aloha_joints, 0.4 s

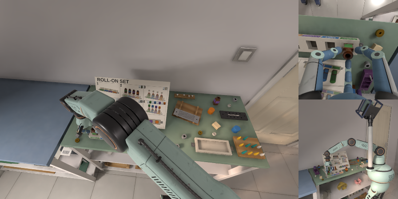R joints -58 64 55 -3 59 -4, 338 569 874, -2 -1 -100, 43 90 -2, 38, tips 0 -28 147, 24 14 146, -23 13 146. Torso joints 316. Base. Camera 44 218 1562, 62 7 -78, 11 -99 0
[-1.015, 1.123, 0.968, -0.061, 1.029, -0.077, 0.27, 0.000, -0.028, 0.147, 0.024, 0.014, 0.146, -0.023, 0.013, 0.146, 0.316, 0.000, 0.000, 0.000]

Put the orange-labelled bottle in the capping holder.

[-1.013, 1.105, 0.987, -0.061, 1.028, -0.079, 0.32, 0.000, -0.032, 0.147, 0.027, 0.016, 0.146, -0.027, 0.015, 0.146, 0.316, 0.000, 0.000, 0.000]
